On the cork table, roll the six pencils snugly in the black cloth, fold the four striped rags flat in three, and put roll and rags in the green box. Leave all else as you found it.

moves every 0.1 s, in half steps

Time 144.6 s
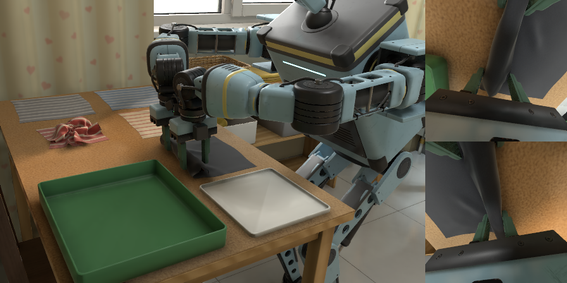C524 R480628518506600504415507448027e473566593 L495627491504600503586495552053e556569447

hold
hold
hold
R500500500500500500513 L500502500500500500497
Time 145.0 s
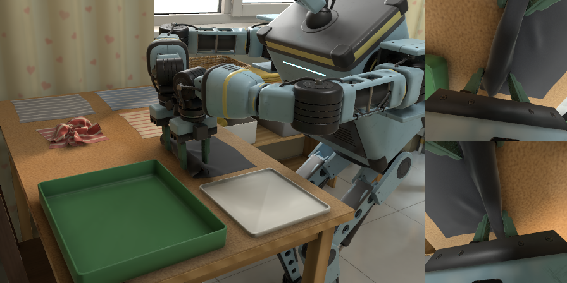C524 R480628518505600504415507448027e473566593 L495627491504600503586495552052e556569447

R502500501499500502520 L498502499500500500508
L498504499
R499500502499500502503 L500504500499500502508
R497504501499500502500 L500506500
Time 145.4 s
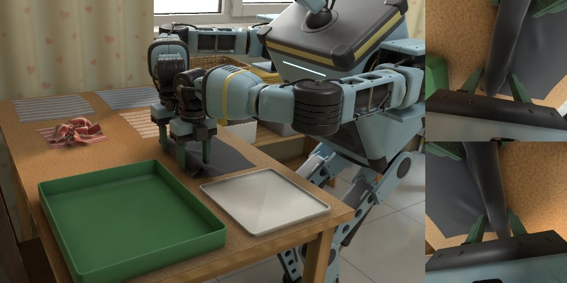C524 R480628518504600503415505448048e473566594 L495627491504600502586496552061e556569447

R500506500498500504500 L500506500499500502500
R500508500 L502506501499500502500
R498508499 L502504501499500502500
R498506499 L500502500499500502500
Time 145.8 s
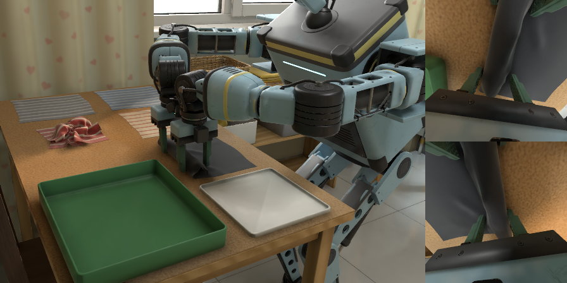C524 R480629518503600502415504448048e473567594 L495628491502600502586497552061e556570446

hold
hold
R500500500500500500497 L500500500500500500497
R500500500500500500508
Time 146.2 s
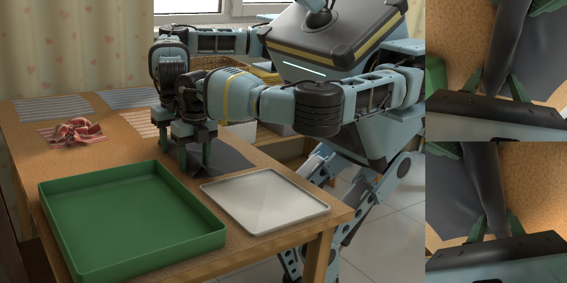C524 R480629518503600502415504448045e473567594 L495629491502600502586497552058e556570446

L500500500500500500497
hold
hold
hold
R500500500500500500497 L500500500500500500497
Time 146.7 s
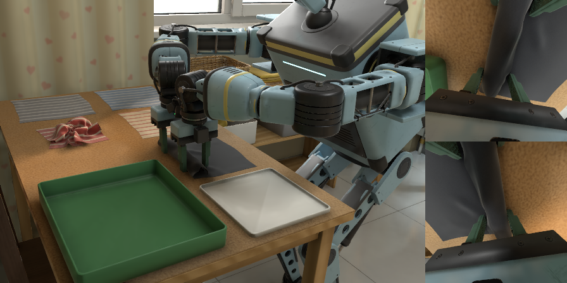C524 R480629518503600502415504448046e473567594 L495629491502600502586497552055e556570446

hold
R498500499500500500497 L498500499500500500497
hold
L500500500500500500497
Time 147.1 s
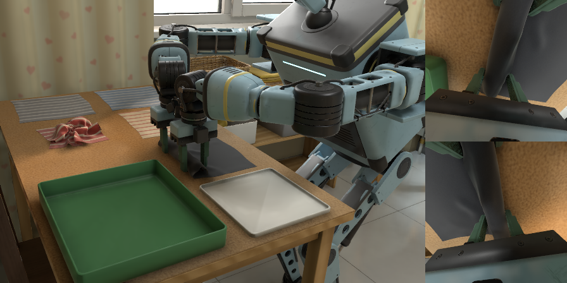C524 R480629518503600502415504448040e473567594 L495629491502600502586497552045e556570446

hold
R500500500500500500497 L500500500500500500497
R500500500500500500508
L498500499500500500497
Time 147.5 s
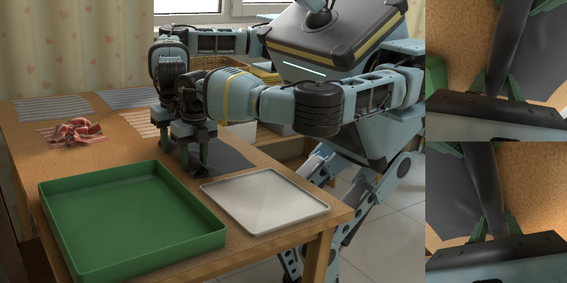C524 R480629518503600502415504448038e473567594 L495629491502600502586497552040e556570446

R498500499
hold
hold
R500500500500500500497 L500500500500500500497
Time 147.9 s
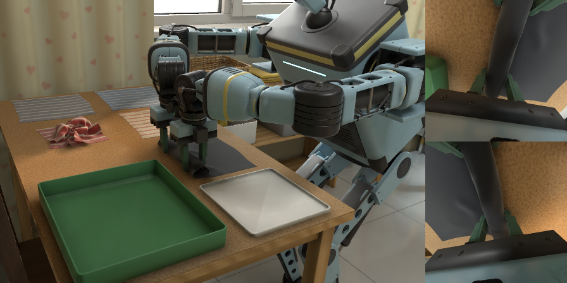C524 R480629518503600502415504448038e473567593 L495629491502600502586497552037e556570446

hold
R500500500500500500497 L500500500500500500497
hold
hold
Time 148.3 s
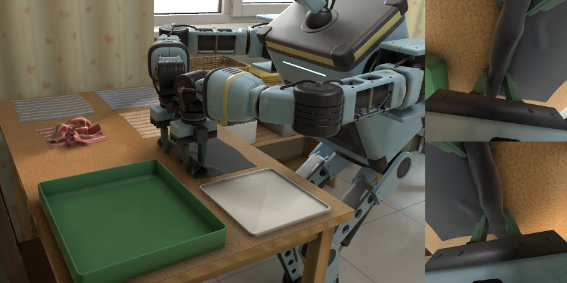C524 R480629518503600502415504448034e473567593 L495629491502600502586497552034e556570446

hold
R498500499500500500497 L498500499500500500497
hold
R499500497500500500497 L498500499500500500497
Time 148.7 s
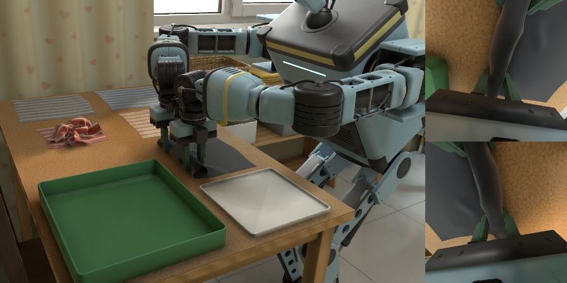C524 R479629518503600502415504448031e473567593 L494628491502600502586497552031e556570446

hold
R498502499498500499497
L498502499500500500497
R498504499500500500500
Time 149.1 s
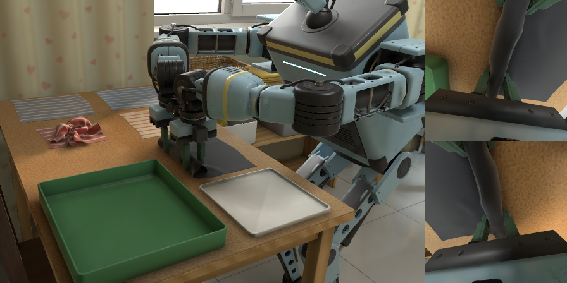C524 R479629518503600502415504448030e473567594 L494628491502600502586497552030e556570446

R498504499500500500497 L498502499500500500497
hold
hold
hold
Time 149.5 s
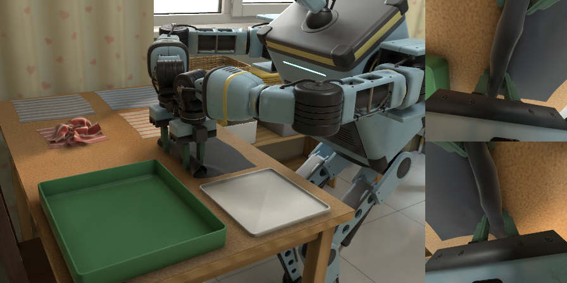C524 R479629517503600502415504448029e473567593 L494628491502600502586497552029e556570446

R498504499500500500497 L498504499500500500497
hold
hold
R500506500
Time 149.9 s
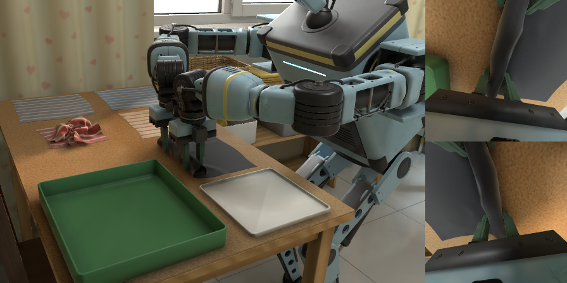C524 R479629517503600502415504448029e473567593 L494628491502600502586497552029e556570447

hold
hold
hold
hold
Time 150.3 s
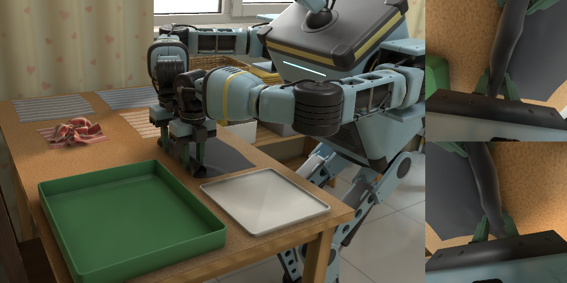C524 R479629517503600502415504448029e473567593 L494628491502600502586497552029e556570447

R500506500499500502500 L500504500499500502500
R500504500497500507500 L500502500495500507500
R498502499493500512500 L498500499493500512500
R498502499488500517500 L498500499491500516500
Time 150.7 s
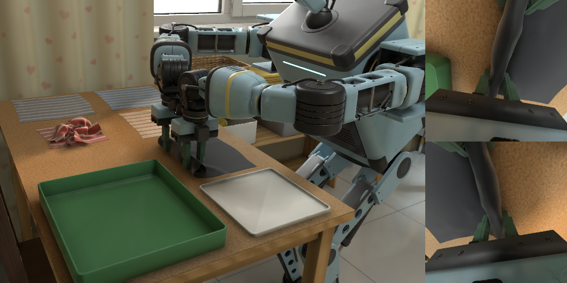C524 R479629517498600499415498448027e473566595 L494628491498600499586503552028e556569446

R498504499488500519497 L498502499489500519497
R499498497486500522500 L496496498486500522500
R498494499487500525500 L496494498485500524500
R498492499486500527497e500488511 L496494498484500526500
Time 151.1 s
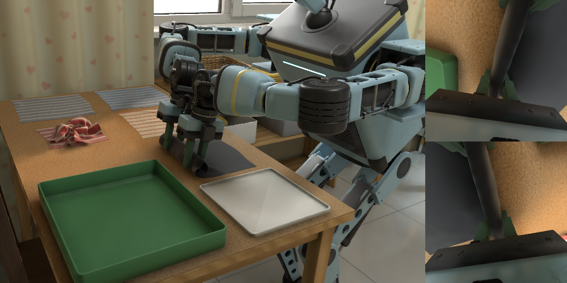C524 R479629517482598489417479449024e473566598 L493627491482598489584521550025e558567443

R496494498484500526500e500490511 L499494497484500528500
R496494498484500526500 L497494497484500526500e504484495
R498496499489500515500 L498496499491500516500
R500498500496500505500
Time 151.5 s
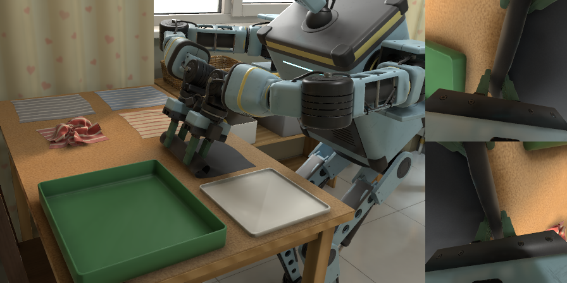C524 R478627517466592479422460452022e473564601 L493626490465592479578540547025e559565442

L500502500
R500500500500500500503
hold
hold
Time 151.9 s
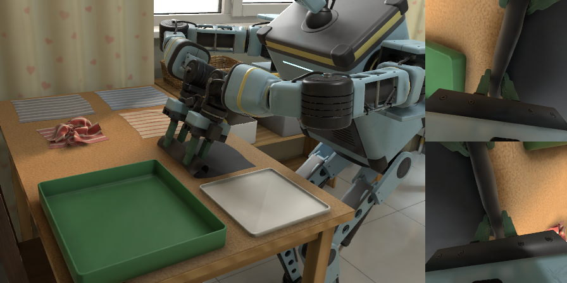C524 R478627517466592479422460452025e473564601 L493626490465592479578540547025e559565442

R500500500500500500497
hold
hold
hold
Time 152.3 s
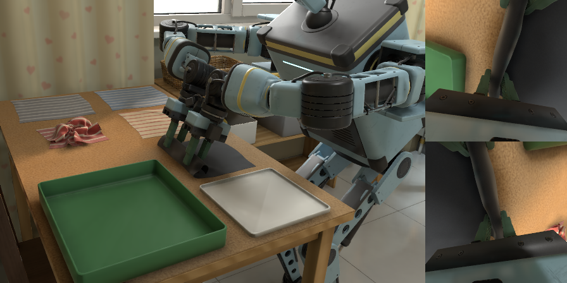C524 R478627517466592479422460452022e473564601 L493626490466592479578540547025e559565442

R502500501504500495515 L502500501502500495513
R504500502507500490525 L505500502507500490523
R505498502507500488500 L505498504507500488500
R507498503507500488511 L505498502507500490514
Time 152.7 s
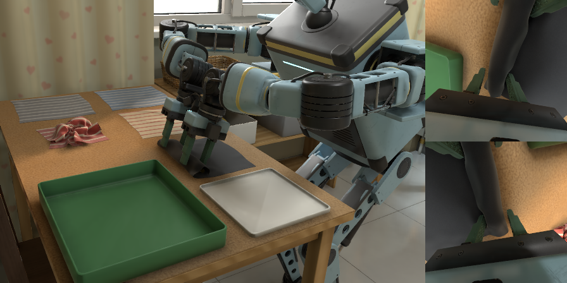C524 R479627517472595483419468451053e473564600 L494626491472594483581533549053e559565442

R504498502505500489500 L505498504507500490500
R504496502505500489503 L504498502506500492504
R503492503506500492500 L504492502506500492500
R504484502506500492503 L504484502504500491500
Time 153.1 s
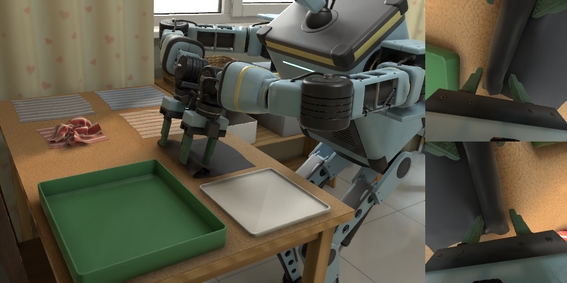C524 R480626518479597487417475450060e473563600 L495625491478597487583525550058e559565442

R502476501505500493500 L502476501503500493500
R501472503503500493500 L502472501503500493503
R502472501503500493500 L502472501505500493500
R505476504506500492497 L505474504506500492497
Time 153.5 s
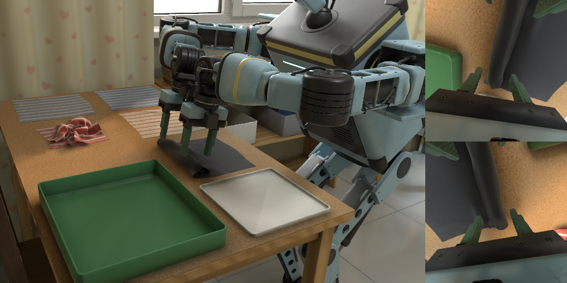C524 R480620518484598490416481449060e473561599 L495620492483598490584520550061e559563443

R514482508507498490500 L513480506507500490500
R522486514507500488497 L526486509507500488497
R535490524508500486500e500490504 L543490512508500486500e508496491
R544492530509500484497e500490509 L551492518509500484497e508496491
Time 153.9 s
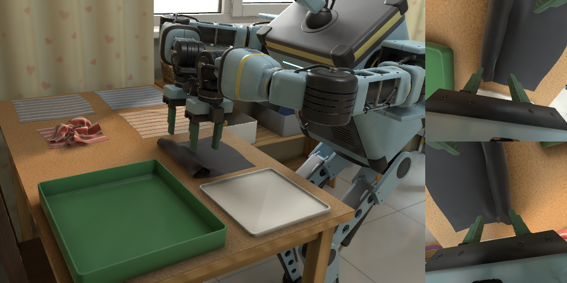C524 R486617522494600496415493448052e473559600 L502616494493600496585508551052e560562442

R545494533508500486500 L553494519508500486500e508498491
R544496530506500492497 L551498518504500491497e513502486
R539500526504500495500 L544500515502500495500e508502491
R533502523501500498497 L537502514501500498497e508500492
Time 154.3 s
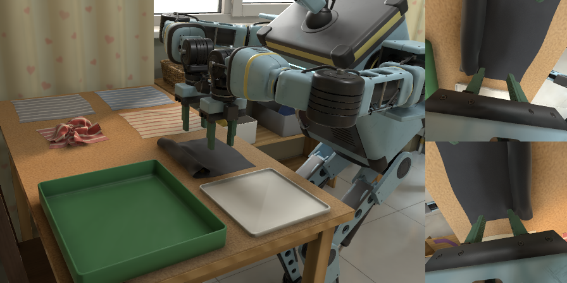C524 R495616528500600500415500448046e473559602 L512615498499600500586501552046e562562439

R530508522 L534506513e508502492
R528512521500500500497 L533512514500500500497e508502492
R527516518 L531516514e504506495
R523516517501500498497 L527516512501500498497
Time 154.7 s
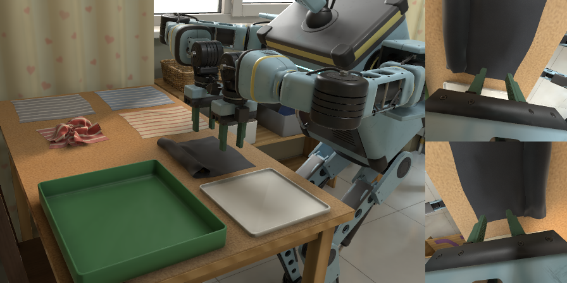C524 R500618532499600499415499448043e473559605 L519618500498600499586502552043e563562438

R521520516 L526520511
R520522513500500500497 L522520510500500500497
R514516508 L513514506
R503504503500500500497 L504506502500500500497
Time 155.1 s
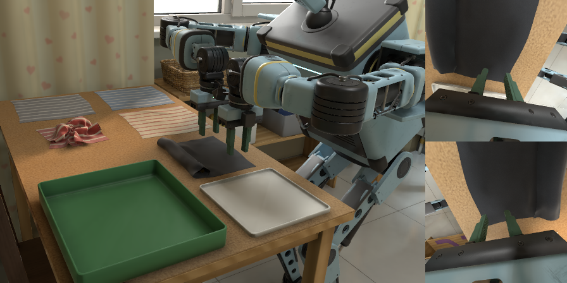C524 R505622535500600500415500448037e473562606 L523621502499600500586501552037e564565437

hold
R500500500500500500497 L500500500500500500497
R503500499 L502500501
R510506502 L510506502
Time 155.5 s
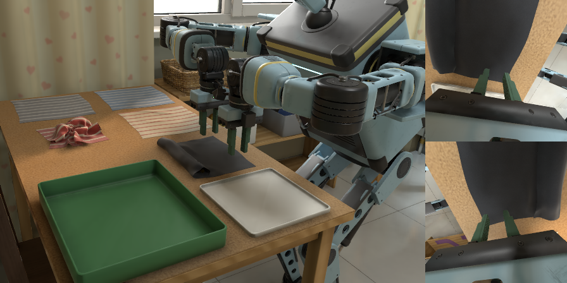C524 R505623535500600500415500448031e473562606 L523622503499600499586501552031e564565437

R519512506 L518512504
R521516507 L520514504
R519514506 L518514504
R514514504500500500497 L514514504500500500497
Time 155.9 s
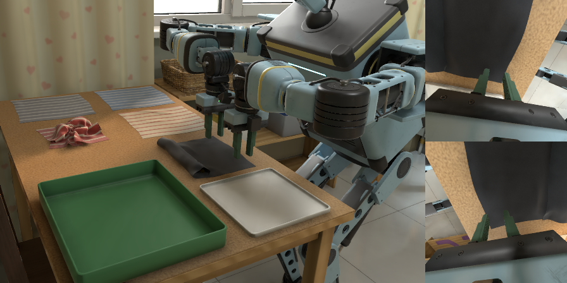C524 R509626536500600500415500448031e473563605 L528625503499600499586501552031e565566436

R508512501 L508512501
R504512502 L504512502
R502512501 L502510501
R500510500 L500510500
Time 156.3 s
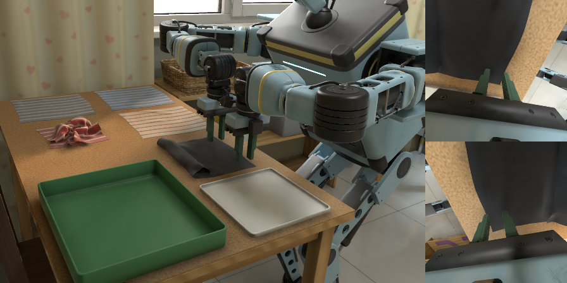C524 R510628537500600500415500448028e473565604 L528627504499600499586501552028e565568436

R500508500 L500510500
R500506500
hold
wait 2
R500502500 L500502500
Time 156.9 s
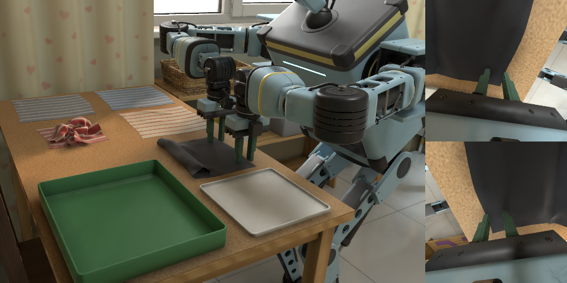C524 R510629537500600500415500448028e473566604 L528628504499600499586501552028e565569436

R500506500 L500506500
R500508500 L500510500
R498508499 L500508500
L500508500
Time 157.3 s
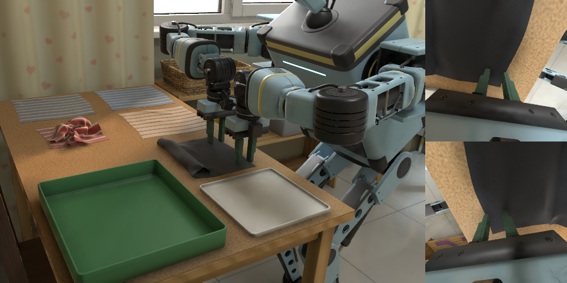C524 R510630537500600500415500448028e473566604 L528629504499600499586501552028e565569436

hold
hold
R498506499 L500506500
hold
R498504499
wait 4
R498506499500500500500 L500504500501500498500
R498506499501500498500 L500506500
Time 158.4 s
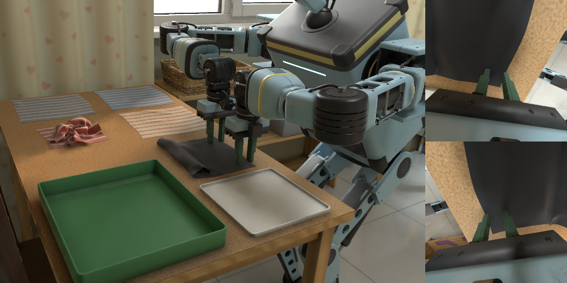C524 R510630537500600500415500448028e473566604 L528629504499600500586501552028e565569436

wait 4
R500504500
hold
hold
hold
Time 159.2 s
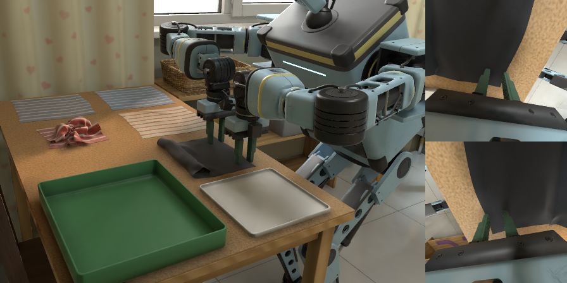C524 R510630537501600500415501448028e473566604 L528629504500600500586500552028e565570436

R498506499500500500494 L500506500500500500495
hold
R500506500500500500493 L498506499500500500494
hold
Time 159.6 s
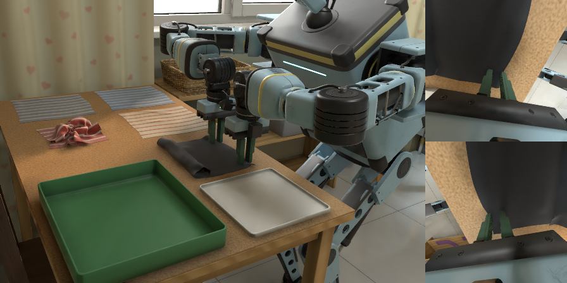C524 R510630537500600500415500448016e473566604 L528629504500600500586500551018e565570436

R498504499500500500494 L499506497500500500494
R498506499
R498506499500500500497 L501506498501500498495
hold
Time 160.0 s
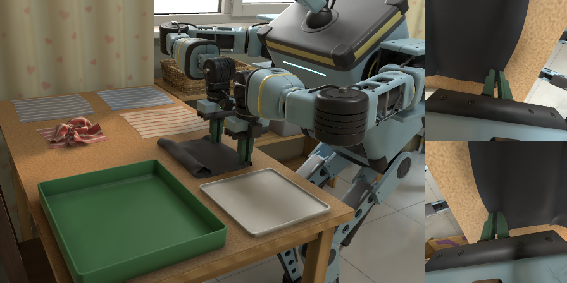C524 R510630537501600500415501448007e473566604 L528629504500600501586500551009e565570436

R498506499500500500495
hold
hold
hold
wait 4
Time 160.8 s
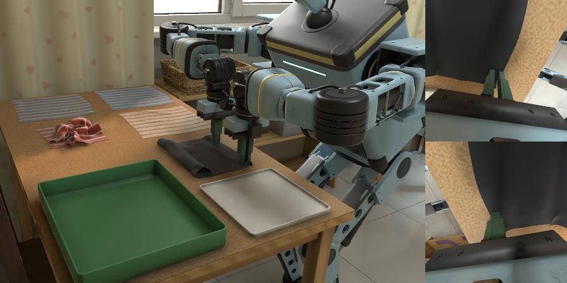C524 R510630537501600500415501448000e473566604 L528629504500600501586500551009e565570436

R498498499
R498496499
R498494499
R498494499500500500518
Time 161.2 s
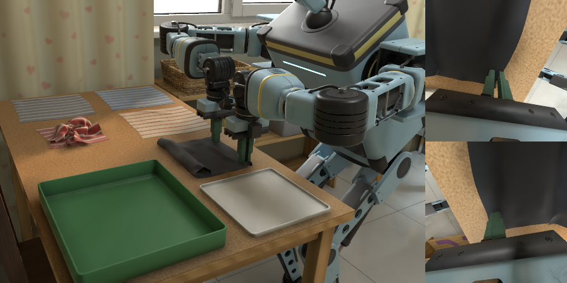C524 R510629537501600500415501448000e473566604 L528629504500600501586500551009e565570436

R495496498
R491500496500500500536
R490500493
R490500493
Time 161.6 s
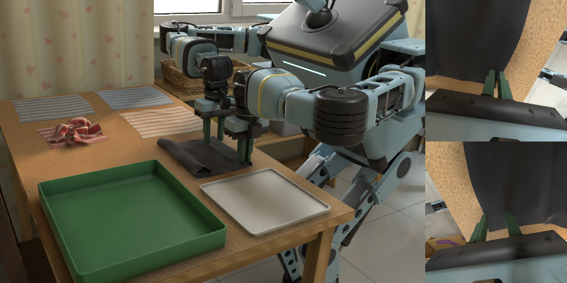C524 R508629536501600500415501448036e473566604 L528629504500600501586500551009e565570436

R493502495
R496504498
hold
R500502500
hold
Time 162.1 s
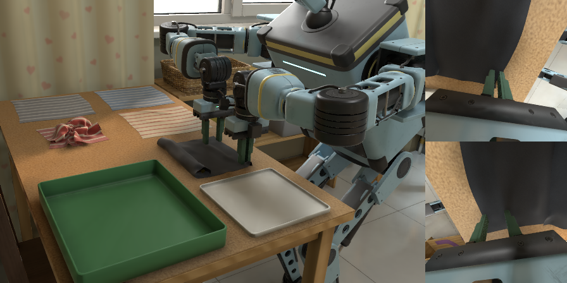C524 R507629535501600500415501448036e473566604 L528629504500600501586500551009e565570436

hold
hold
R500504500
R500508500
R500508500
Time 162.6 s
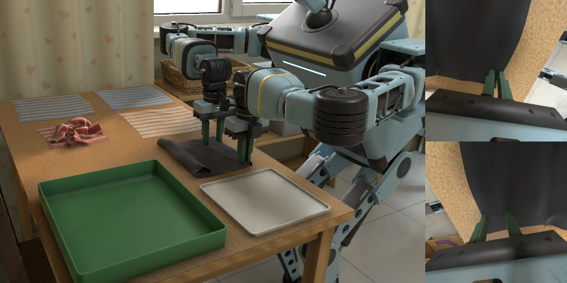C524 R507630535500600500415501448036e473567604 L528629504500600501586500551009e565570436

R500508500
hold
hold
R500506500
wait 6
R500506500500502500495
hold
hold
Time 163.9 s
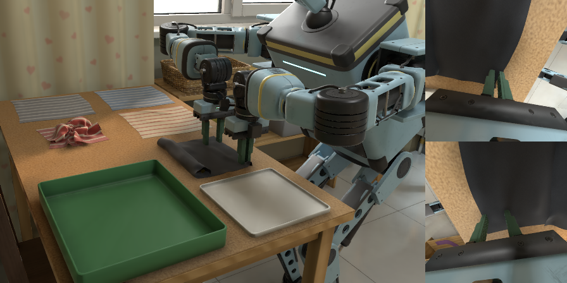C524 R507630535500600500414501448036e473567604 L528629504500600501586500551009e565570436

hold
hold
hold
hold
hold
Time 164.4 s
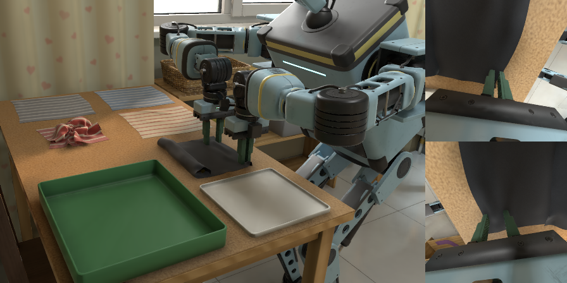C524 R507630535500600501414501448031e473567604 L528629504500600501586500551009e565570436

R500504500500500500495
hold
R498506499
hold
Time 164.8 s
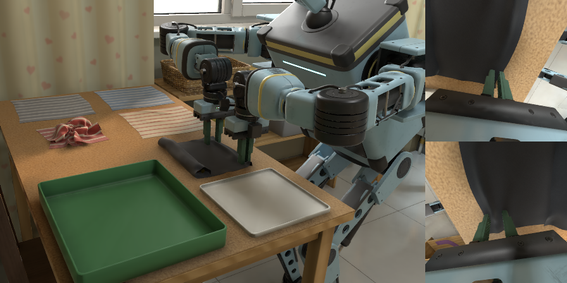C524 R507630535500600501415501448027e473567604 L528629504500600501586500551009e565570436

R498506499500500500496
hold
R500506500500500500497
hold
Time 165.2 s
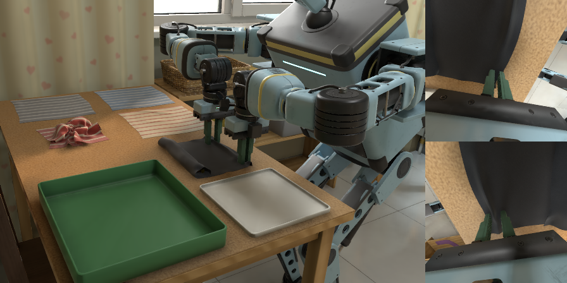C524 R507630535500600501415501448021e473567604 L528629504500600501586500551009e565570436

R500506500500500500497
hold
hold
hold
R498506499498500499495
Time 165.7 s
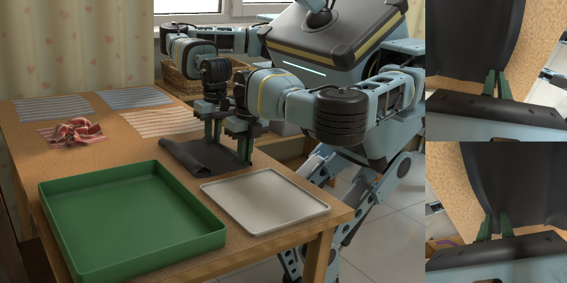C524 R508630535500600501415501448018e473567604 L528629504500600501586500551009e565570436

hold
R498506499500500500500
hold
R498504499500500500496
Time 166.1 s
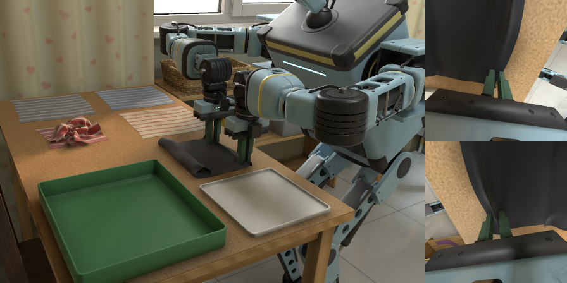C524 R508630535501600500415501448014e473567604 L528629504500600501586500551009e565570436

R498506499
R498506499500500500497
hold
hold
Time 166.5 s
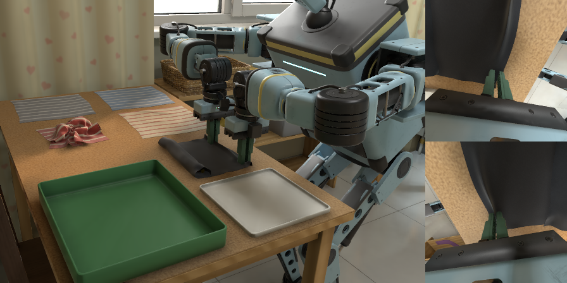C524 R508630535501600501415501448004e473567604 L528629504500600501586500551009e565570436

hold
R498506499500500500495
hold
hold
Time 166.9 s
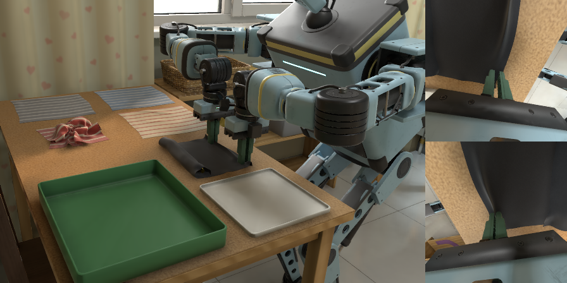C524 R508630535501600501415501448002e473567604 L528629504500600501586500551009e565570436

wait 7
R498500499 L499500497498500499500
R498492499499500502500 L495492496
R498486499 L493486495497498501500
R500482500 L493482495
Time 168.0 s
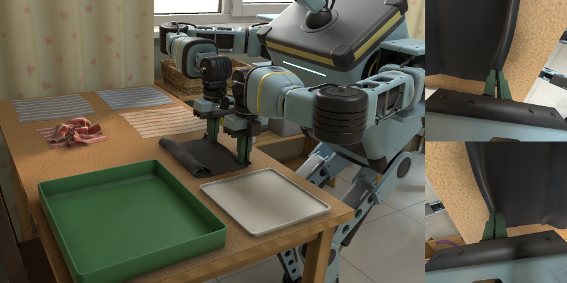C524 R507629535500600500415500448002e473566604 L528628503500600500586500552006e565569436

R498480499 L492480494500500500495
R496480498 L488478493
R495478498 L486478492
R491476496 L485476494
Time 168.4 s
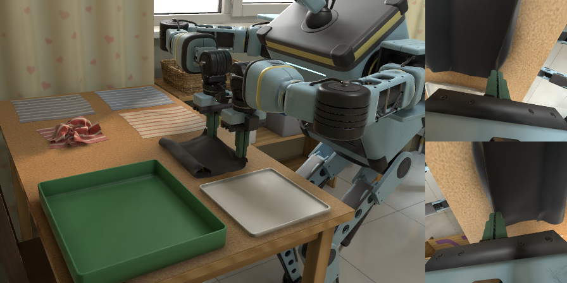C524 R507625535500600500415500448002e473564604 L526623502500600500585501552002e565566436

R484474493501500498500 L482474490501500498500
R481472489 L479474489502500496500
R475472487502500496500 L477474488502500496500
R473474486502500496500 L474474489502500496500
